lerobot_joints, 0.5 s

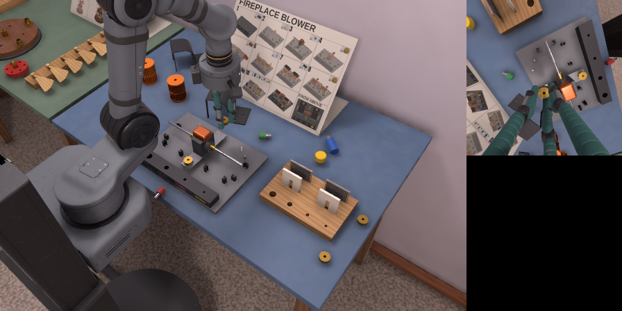R joints -8 21 6 128 -16 55 -135, 462 -40 133, -1 -1 -100, -95 -31 2, 24. Torso joints 684. Base. Camera -144 -595 940, 49 43 -76, 63 -78 -3
{"j1.pos": -7.7, "j2.pos": 20.7, "j3.pos": 5.7, "j4.pos": 127.7, "j5.pos": -15.6, "j6.pos": 55.0, "j7.pos": -134.7, "grip.pos": 19, "t1.pos": 683.7, "forward.pos": 0.0, "left.pos": 0.0, "turn_left.pos": 0.0}

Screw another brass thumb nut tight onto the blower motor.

{"j1.pos": -10.9, "j2.pos": 17.2, "j3.pos": 18.3, "j4.pos": 131.4, "j5.pos": -8.9, "j6.pos": 35.5, "j7.pos": -135.7, "grip.pos": 11, "t1.pos": 683.7, "forward.pos": 0.0, "left.pos": 0.0, "turn_left.pos": 0.0}
